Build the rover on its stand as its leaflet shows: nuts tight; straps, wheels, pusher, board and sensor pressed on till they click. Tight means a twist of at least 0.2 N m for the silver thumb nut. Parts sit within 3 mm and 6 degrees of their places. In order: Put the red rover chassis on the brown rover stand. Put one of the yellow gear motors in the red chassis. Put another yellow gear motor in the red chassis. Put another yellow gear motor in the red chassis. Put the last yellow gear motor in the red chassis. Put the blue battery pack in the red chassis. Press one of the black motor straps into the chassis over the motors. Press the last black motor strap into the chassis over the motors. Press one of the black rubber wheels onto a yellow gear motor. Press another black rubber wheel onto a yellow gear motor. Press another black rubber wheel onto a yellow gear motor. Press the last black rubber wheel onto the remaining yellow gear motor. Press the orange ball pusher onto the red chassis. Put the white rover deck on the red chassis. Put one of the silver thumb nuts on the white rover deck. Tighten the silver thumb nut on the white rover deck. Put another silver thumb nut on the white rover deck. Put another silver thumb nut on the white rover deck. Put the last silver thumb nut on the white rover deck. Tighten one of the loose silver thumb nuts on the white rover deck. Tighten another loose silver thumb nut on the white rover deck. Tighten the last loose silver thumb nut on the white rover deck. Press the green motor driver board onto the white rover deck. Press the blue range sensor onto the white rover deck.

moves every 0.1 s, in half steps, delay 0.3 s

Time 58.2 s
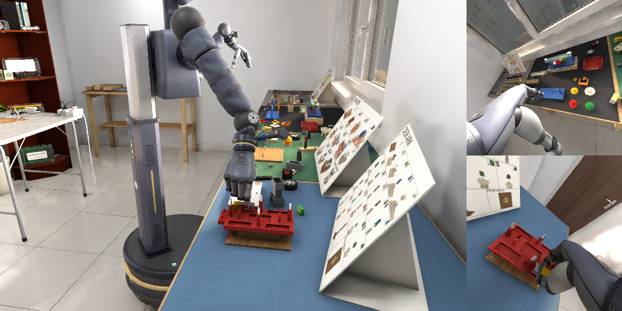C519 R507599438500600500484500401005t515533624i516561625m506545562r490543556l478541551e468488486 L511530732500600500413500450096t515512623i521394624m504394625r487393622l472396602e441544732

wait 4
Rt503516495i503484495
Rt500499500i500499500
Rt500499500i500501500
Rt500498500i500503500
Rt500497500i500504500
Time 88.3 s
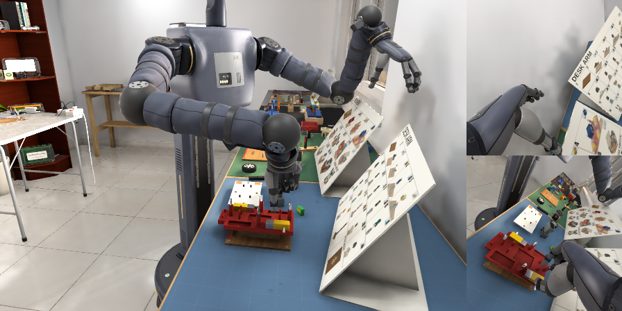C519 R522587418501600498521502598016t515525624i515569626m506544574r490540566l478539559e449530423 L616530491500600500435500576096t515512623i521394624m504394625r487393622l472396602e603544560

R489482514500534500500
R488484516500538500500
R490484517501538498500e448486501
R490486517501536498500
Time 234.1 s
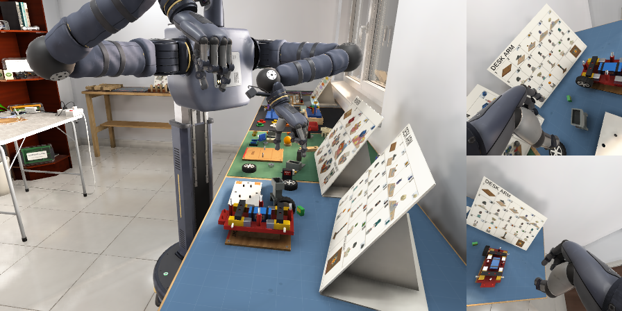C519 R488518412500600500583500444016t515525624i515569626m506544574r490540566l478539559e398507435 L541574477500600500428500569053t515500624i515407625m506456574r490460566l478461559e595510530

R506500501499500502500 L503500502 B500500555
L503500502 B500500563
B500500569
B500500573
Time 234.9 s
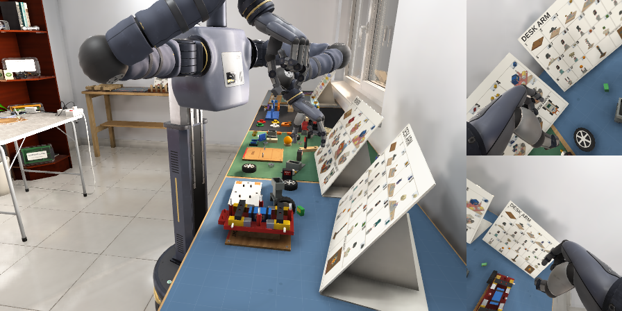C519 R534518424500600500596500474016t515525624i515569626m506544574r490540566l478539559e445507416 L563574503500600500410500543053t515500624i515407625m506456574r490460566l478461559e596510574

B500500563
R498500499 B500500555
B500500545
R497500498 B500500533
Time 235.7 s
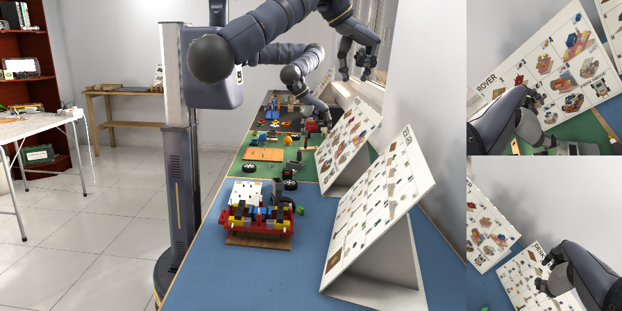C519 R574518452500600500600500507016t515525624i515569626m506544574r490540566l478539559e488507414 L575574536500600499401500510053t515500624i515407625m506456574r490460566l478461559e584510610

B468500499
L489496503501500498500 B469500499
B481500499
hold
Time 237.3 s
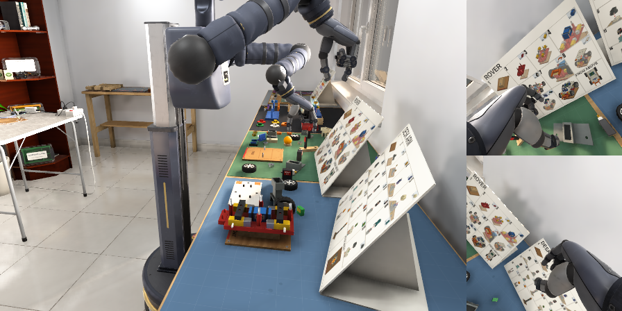C519 R562518455500600500600500509016t515525624i515569626m506544574r490540566l478539559e477507416 L562574539500600500400500509053t515500624i515407625m506456574r490460566l478461559e571510613

R498504508497490501500t500492500i500508500
R492510516494480499500t500483500i500516500
R490526524490472496500t500480500i500519500
R490540527488468497500
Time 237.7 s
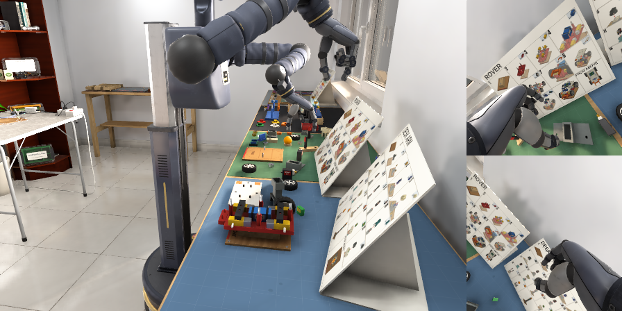C519 R562518455500600500600500509016t515525624i515569626m506544574r490540566l478539559e477507416 L562574539500600500400500509053t515500624i515407625m506456574r490460566l478461559e571510613

R489550529488464497500
R489552529489464495500
R487550529490464494500
R487550529490464494500
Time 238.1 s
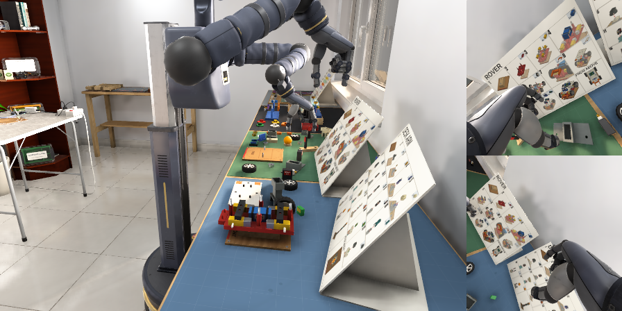C519 R561524459502600493596500528045t515506624i515588626m506544574r490540566l478539559e475508416 L562574539500600500400500509053t515500624i515407625m506456574r490460566l478461559e571510613

R487550529490464494500
R488550528491464492500
R488550528493464493500
R488550528493464493500
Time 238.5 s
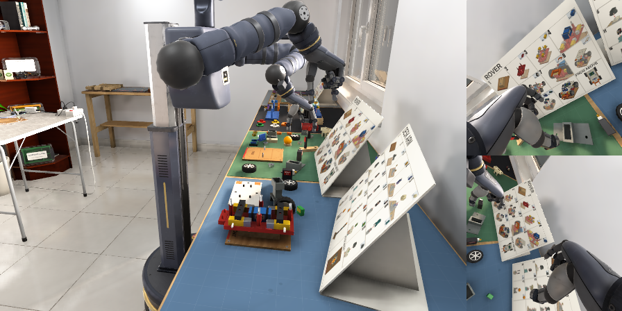C519 R558535465509599486585500553048t515504624i515589626m506544574r490540566l478539559e471510416 L562574539500600500400500509053t515500624i515407625m506456574r490460566l478461559e571510613

R488550528492464490500
R488552528493464489500
R488550528495466490500
R486550527495466490500
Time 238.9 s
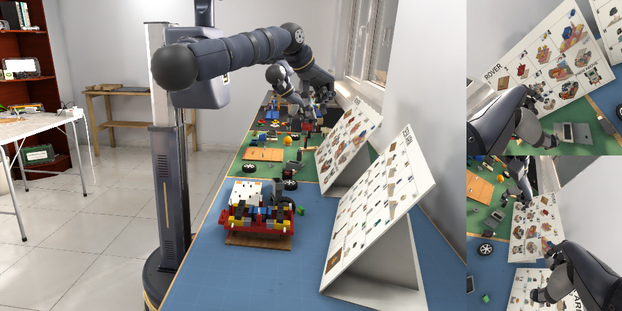C519 R556546472519597483567500574048t515504624i515589626m506544574r490540566l478539559e468511416 L562574539500600500400500509053t515500624i515407625m506456574r490460566l478461559e571510613

R487550525495464490500
R487552525496464488500
R489552526496464488500
R487552525497464489500
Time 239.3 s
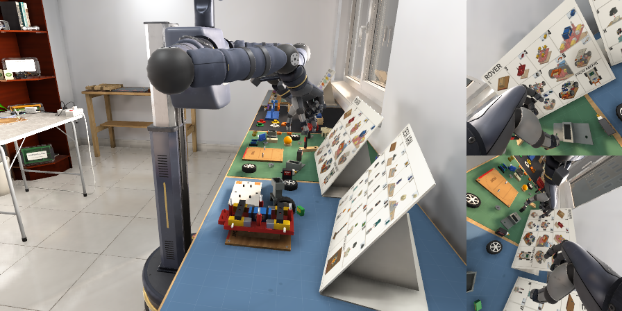C519 R554557478531594484545500590048t515504624i515589626m506544574r490540566l478539559e466512416 L562574539500600500400500509053t515500624i515407625m506456574r490460566l478461559e571510613

R487550525498464487500
R487550525498464487500
R487552525500464488500
R489552526501464487500
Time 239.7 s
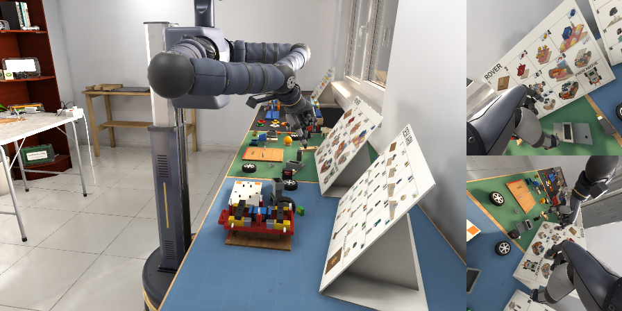C519 R552568484543590492518500598048t515504624i515589626m506544574r490540566l478539559e467515416 L562574539500600500400500509053t515500624i515407625m506456574r490460566l478461559e571510613

R490552524501464487500
R490550524503464488500e521520504
R488550523503462488500
R490552524503462488500
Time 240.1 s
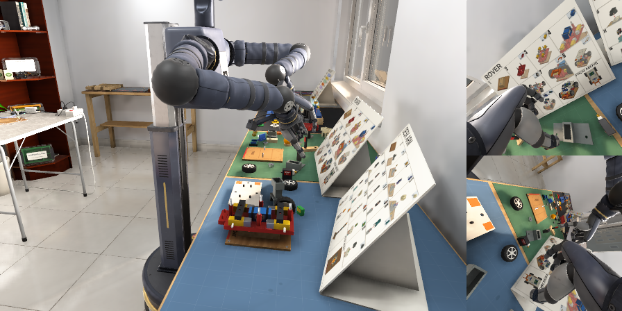C519 R549580490552585504491500600048t515504624i515589626m506544574r490540566l478539559e469519416 L562574539500600500400500509053t515500624i515407625m506456574r490460566l478461559e571510613

R491560523504466490500
R492564521505470491500
R494560513504478493500
R496550507500488496500
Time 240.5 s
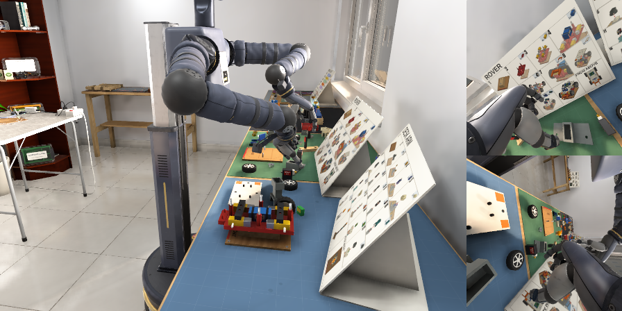C519 R547592496556580524461500592048t515504624i515589626m506544574r490540566l478539559e475526418 L562574539500600500400500509053t515500624i515407625m506456574r490460566l478461559e571510613

R498530503
hold
hold
hold
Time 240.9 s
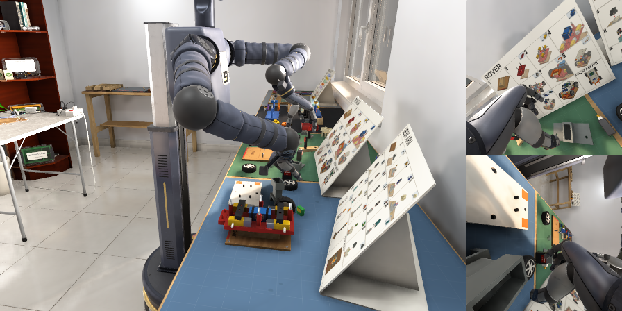C519 R546605499555577533449500586048t515504624i515589626m506544574r490540566l478539559e478533420 L562574539500600500400500509053t515500624i515407625m506456574r490460566l478461559e571510613

hold
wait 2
R498514499
R498530499
R498536499
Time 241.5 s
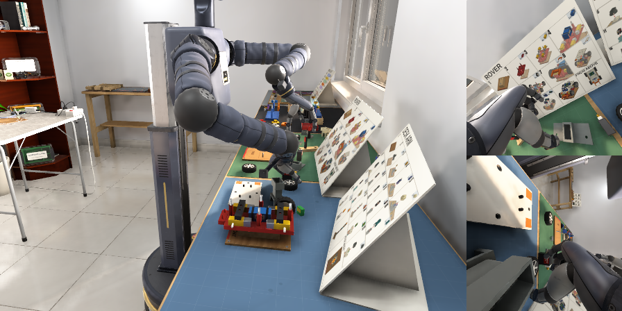C519 R546605499555577533449500586048t515504624i515589626m506544574r490540566l478539559e478533420 L562574539500600500400500509053t515500624i515407625m506456574r490460566l478461559e571510613

R499532502
R499520502
hold
hold
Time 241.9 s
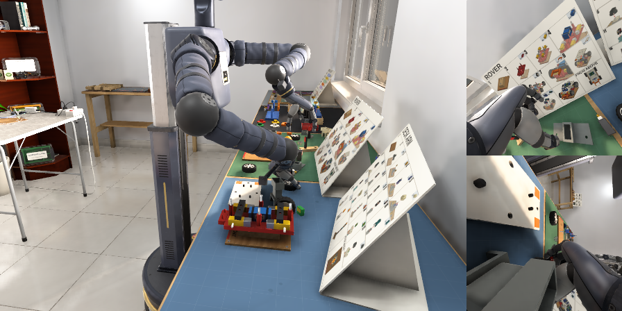C519 R546611499555577533449500586048t515504624i515589626m506544574r490540566l478539559e478536421 L562574539500600500400500509053t515500624i515407625m506456574r490460566l478461559e571510613

hold
Rt500506500i500497499
hold
Rt500506500i500496500
Rt500505500i500494500
Rt500504500i500494500
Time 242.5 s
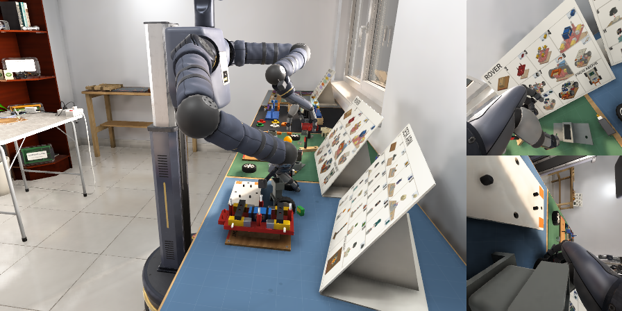C519 R545613499555577533449500586042t515508624i515586625m506544574r490540566l478539559e479537422 L562574539500600500400500509053t515500624i515407625m506456574r490460566l478461559e571510613

Rt500504500i500495500
Rt500499500i500499500
Rt501511499i501488499m500500499r500500499l501500499
Rt501525496i502475496m500500497r500500497l501500497
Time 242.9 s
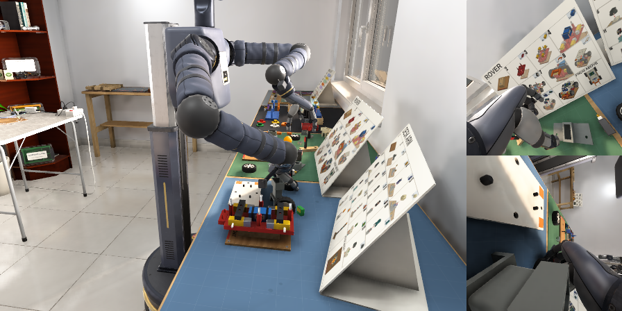C519 R545613499555577533449500586036t515512624i515582625m506544574r490540566l478539559e479537422 L562574539500600500400500509053t515500624i515407625m506456574r490460566l478461559e571510613

Rt503535492i504467492
Rt502534492m500500497r500500497
Rt503536491i504466490m500500497r500500497l500500498
R500498500m500500497l501500498
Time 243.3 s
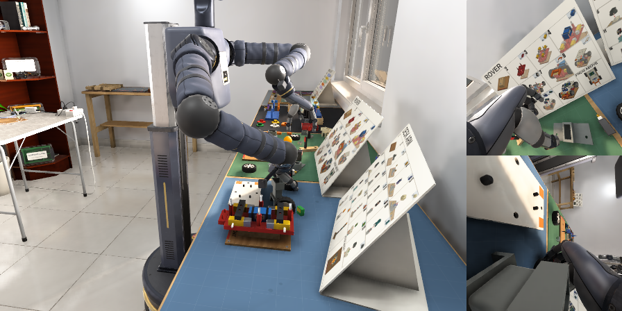C519 R545613499555577533449500586033t515513624i515578625m506544572r490540564l479540557e479537422 L562574539500600500400500509053t515500624i515407625m506456574r490460566l478461559e571510613

Ri502466490m500500497r500500497l501501498
R500496500m500500497r500500497l500501498
R500492500
R500482500t505535490m500500497r500501497l500500498
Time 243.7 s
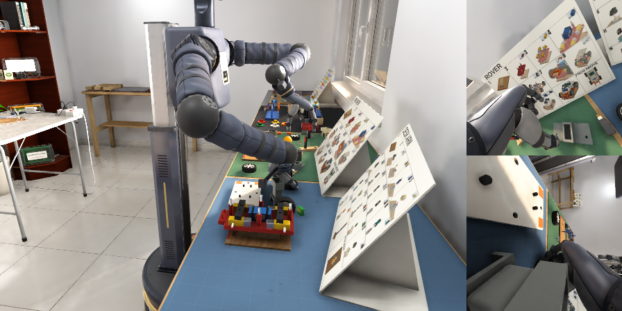C519 R545612499555577533449500586032t514514624i518578625m506544568r490540561l479540555e479537421 L562574539500600500400500509053t515500624i515407625m506456574r490460566l478461559e571510613

R500466500e498478492
R500456500m500501498l500501498e496474491
R499456502e495476492
R500468500t502535491m500501499r500501499
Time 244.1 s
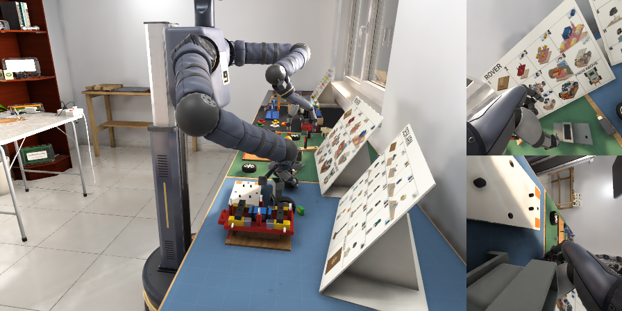C519 R546609499555577533449500586031t516515624i516578625m506544565r490541558l479541552e478536421 L562574539500600500400500509053t515500624i515407625m506456574r490460566l478461559e571510613

R500486500
R500496500
Rr499502499
hold
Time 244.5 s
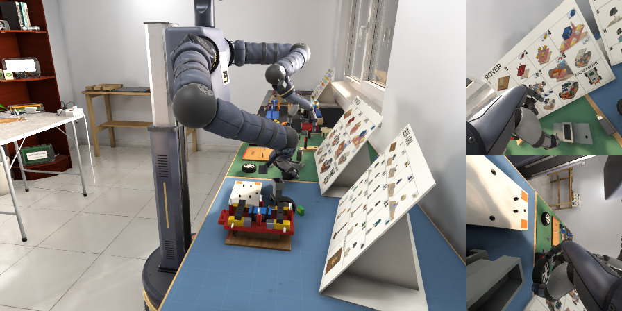C519 R546601499555577532449500586032t516515624i516578625m506545563r490542556l478542551e477531419 L562574539500600500400500509053t515500624i515407625m506456574r490460566l478461559e571510613

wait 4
R496470495499506502500
R492438490495512504500
R488418481491518506500
R487410476489526507500
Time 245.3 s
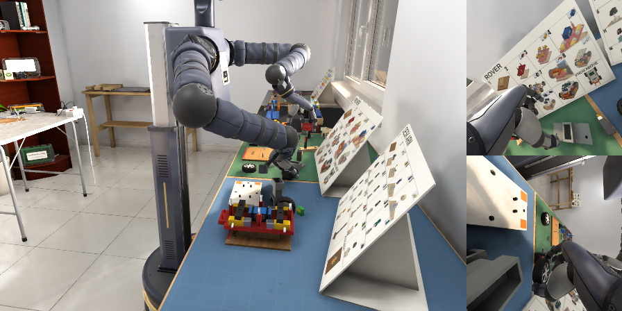C519 R545601499555577532449500586032t516515624i516578625m506545563r490543556l478542551e476529419 L562574539500600500400500509053t515500624i515407625m506456574r490460566l478461559e571510613

R487424468488532509500
R487448464487532511500
R491466461487532513500
R492478460487534513500
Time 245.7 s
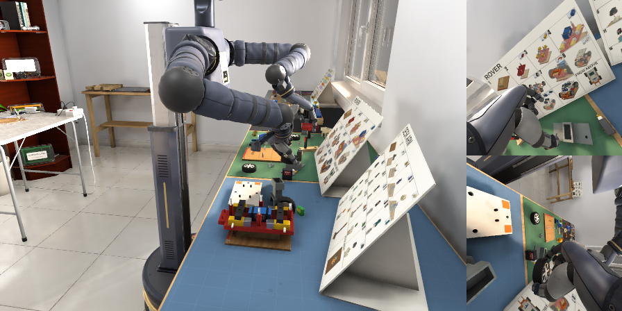C519 R543583494556581517464505593032t516515624i516578625m506545563r490543556l478542551e467518416 L562574539500600500400500509053t515500624i515407625m506456574r490460566l478461559e571510613

R492486460487534513500
R492490460489534514500
R493496458491534515500
R493498458491534515500
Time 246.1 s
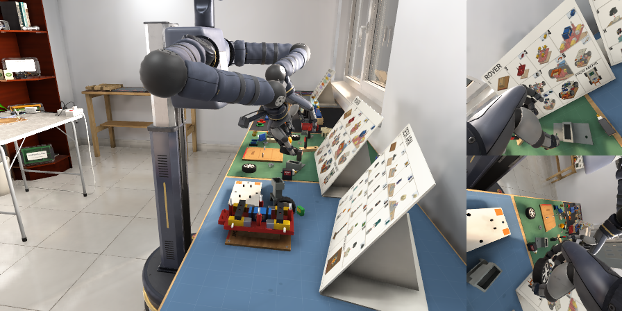C519 R541577485551586498485511598032t516515624i516578625m506545563r490543556l478542551e462513416 L562574539500600500400500509053t515500624i515407625m506456574r490460566l478461559e571510613

R493498458491534515500
R495500459492534516500
R496500457492534516500
R494498456494532517500
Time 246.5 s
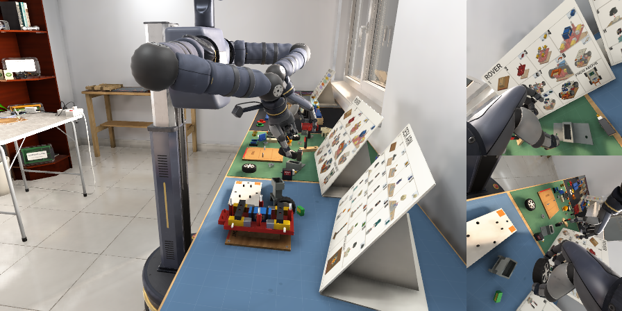C519 R538576474536591478512519597032t516515624i516578625m506545563r490543556l478542551e458510417 L562574539500600500400500509053t515500624i515407625m506456574r490460566l478461559e571510613

R493498458496532518500
R493500458496534518500
R492500460496534518500
R490500459497534517500
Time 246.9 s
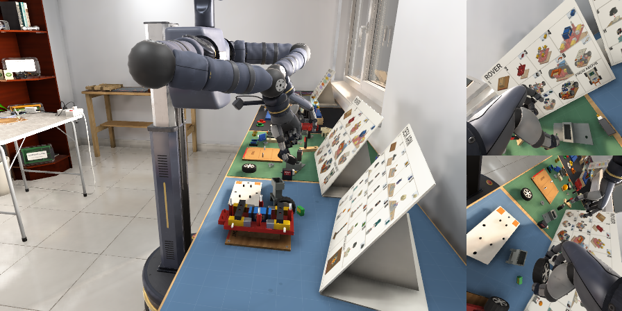C519 R536576465519593468530526592032t516515624i516578625m506545563r490543556l478542551e457509417 L562574539500600500400500509053t515500624i515407625m506456574r490460566l478461559e571510613

R490500459498534518500
R489500460498532518500
R488500462500532519500
R486500461501534517500
